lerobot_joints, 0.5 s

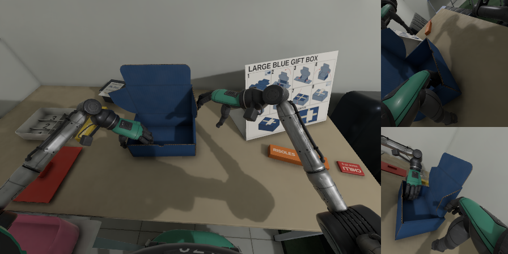R joints 28 22 -20 105 64 -68 -25, 502 -35 946, 8 37 -92, 53 77 35, 82, tips 15 -2 124, 19 94 126, 4 96 126, -12 96 122, -28 97 106. L joints 21 43 -18 96 77 -83 -69, 439 242 819, 3 6 -100, -8 99 6, 83, tips 15 2 124, 22 -97 125, 4 -94 125, -12 -96 122, -27 -97 106. Torso joints 281. Base. Head 3 45. Camera 116 3 1332, 65 4 -76, 6 -100 -1
{"right_j1.pos": 28.3, "right_j2.pos": 21.8, "right_j3.pos": -20.4, "right_j4.pos": 104.6, "right_j5.pos": 63.7, "right_j6.pos": -68.3, "right_j7.pos": -24.7, "right_grip.pos": 85, "right_thumb_x.pos": 14.9, "right_thumb_y.pos": -2.2, "right_thumb_z.pos": 124.5, "right_index_x.pos": 19.4, "right_index_y.pos": 94.1, "right_index_z.pos": 125.9, "right_middle_x.pos": 4.4, "right_middle_y.pos": 95.7, "right_middle_z.pos": 125.5, "right_ring_x.pos": -12.4, "right_ring_y.pos": 96.4, "right_ring_z.pos": 121.9, "right_little_x.pos": -27.6, "right_little_y.pos": 97.0, "right_little_z.pos": 106.1, "left_j1.pos": 20.7, "left_j2.pos": 43.3, "left_j3.pos": -18.0, "left_j4.pos": 96.0, "left_j5.pos": 76.5, "left_j6.pos": -82.7, "left_j7.pos": -68.5, "left_grip.pos": 86, "left_thumb_x.pos": 15.1, "left_thumb_y.pos": 2.4, "left_thumb_z.pos": 124.3, "left_index_x.pos": 21.7, "left_index_y.pos": -96.7, "left_index_z.pos": 125.3, "left_middle_x.pos": 4.2, "left_middle_y.pos": -94.4, "left_middle_z.pos": 125.0, "left_ring_x.pos": -12.4, "left_ring_y.pos": -96.0, "left_ring_z.pos": 121.8, "left_little_x.pos": -27.4, "left_little_y.pos": -96.9, "left_little_z.pos": 106.1, "t1.pos": 280.7, "forward.pos": 0.0, "left.pos": 0.0, "turn_left.pos": 0.0, "pan.pos": 3.5, "tilt.pos": 44.6}

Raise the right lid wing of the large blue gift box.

{"right_j1.pos": 32.1, "right_j2.pos": 17.1, "right_j3.pos": -23.0, "right_j4.pos": 96.6, "right_j5.pos": 69.7, "right_j6.pos": -67.1, "right_j7.pos": -34.2, "right_grip.pos": 87, "right_thumb_x.pos": 15.0, "right_thumb_y.pos": -1.7, "right_thumb_z.pos": 124.4, "right_index_x.pos": 21.3, "right_index_y.pos": 95.6, "right_index_z.pos": 125.9, "right_middle_x.pos": 4.4, "right_middle_y.pos": 95.6, "right_middle_z.pos": 125.5, "right_ring_x.pos": -12.4, "right_ring_y.pos": 96.5, "right_ring_z.pos": 121.9, "right_little_x.pos": -27.5, "right_little_y.pos": 97.1, "right_little_z.pos": 106.3, "left_j1.pos": 21.2, "left_j2.pos": 43.0, "left_j3.pos": -19.3, "left_j4.pos": 95.2, "left_j5.pos": 74.8, "left_j6.pos": -82.7, "left_j7.pos": -68.1, "left_grip.pos": 88, "left_thumb_x.pos": 15.1, "left_thumb_y.pos": 2.3, "left_thumb_z.pos": 124.3, "left_index_x.pos": 20.5, "left_index_y.pos": -95.5, "left_index_z.pos": 125.2, "left_middle_x.pos": 3.0, "left_middle_y.pos": -99.4, "left_middle_z.pos": 126.7, "left_ring_x.pos": -12.3, "left_ring_y.pos": -96.2, "left_ring_z.pos": 121.8, "left_little_x.pos": -27.8, "left_little_y.pos": -96.6, "left_little_z.pos": 106.6, "t1.pos": 280.3, "forward.pos": 0.0, "left.pos": 0.2, "turn_left.pos": 0.0, "pan.pos": 3.5, "tilt.pos": 44.6}
